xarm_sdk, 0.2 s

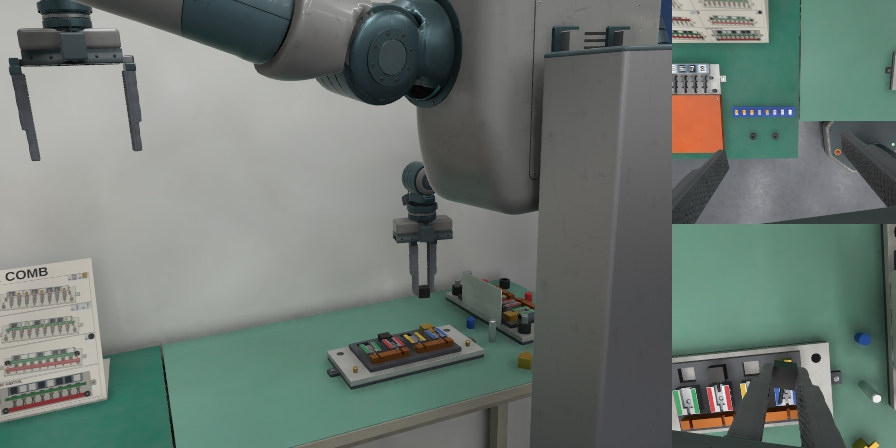R 484 -148 135, 0 -1 -100, -38 -92 0, 25. L 401 529 534, 0 0 -100, 0 -100 0, 128. Base. Camera -500 593 608, 86 -45 -25, -48 -88 -5
right.set_servo_cartesian([484.0, -147.7, 135.5, 179.8, -0.3, -22.5])
right.set_gripper_position(169)
left.set_servo_cartesian([400.6, 529.1, 534.4, 179.9, 0.1, 0.0])
left.set_gripper_position(850)
base.move(0.0, 0.0, 0.0)

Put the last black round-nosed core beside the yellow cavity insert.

right.set_servo_cartesian([472.9, -98.4, 96.7, 179.7, -0.3, -12.5])
right.set_gripper_position(0)
left.set_servo_cartesian([400.7, 528.9, 534.4, 179.9, 0.1, 0.0])
base.move(0.0, 0.1, 0.0)
